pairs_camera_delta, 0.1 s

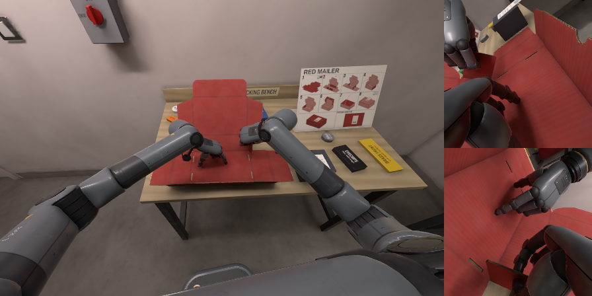R 120 -22 737, 16 22 96, -99 1 16, 0, tips 17 32 107, 24 47 107, 6 45 63, -14 43 57. L -38 62 736, -2 64 77, -97 16 -16, 69, tips 17 13 122, 29 -101 125, 6 -44 75, -13 -40 67. Base. Head -10 50. Camera 619, 0 -65 -76

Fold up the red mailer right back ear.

R: position x=+2 y=+26 z=+3 rotation rx=+3.2 ry=-1.0 rz=-0.5 thumb thumb_x=+3 thumb_y=+19 thumb_z=-10 index index_x=-1 index_y=-19 index_z=-18 middle middle_x=+0 middle_y=+0 middle_z=+0 ring ring_x=+0 ring_y=+0 ring_z=+0 | L: position x=-5 y=+7 z=+10 rotation rx=-0.5 ry=-2.4 rz=+1.3 grip=-15 thumb thumb_x=+0 thumb_y=+0 thumb_z=+0 index index_x=-1 index_y=+11 index_z=+2 middle middle_x=+0 middle_y=-1 middle_z=+0 ring ring_x=+0 ring_y=+0 ring_z=+0 | base forward=+0 left=+0 turn_left=+0.0 | head pan=+0.1 tilt=+0.0
